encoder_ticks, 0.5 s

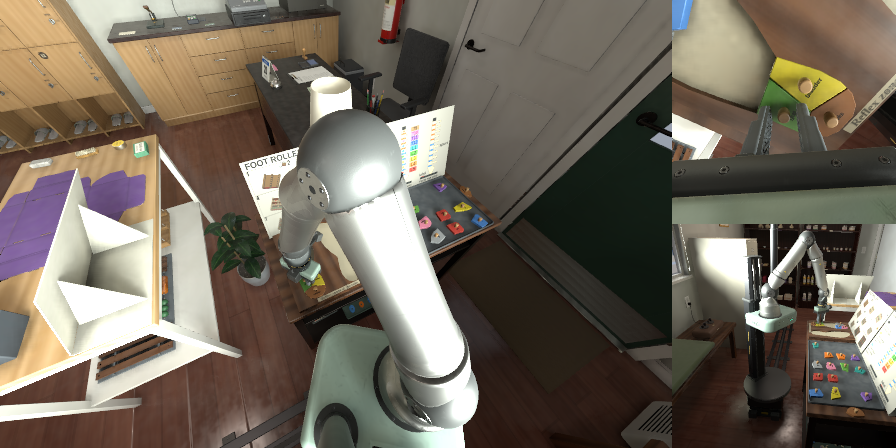R joints -52 31 2 129 -2 20 75, 266 311 42, 0 0 -100, -32 -95 0, 25. Torso joints 492. Base. Head 10 54. Camera 5 162 734, 58 10 -81, 17 -99 0
1454,2397,2070,3520,2024,2276,2897,25,492,0,0,2048,2158,2663

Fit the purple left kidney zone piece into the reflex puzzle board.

1491,2341,2071,3516,2031,2336,2872,25,492,0,0,2048,2158,2663
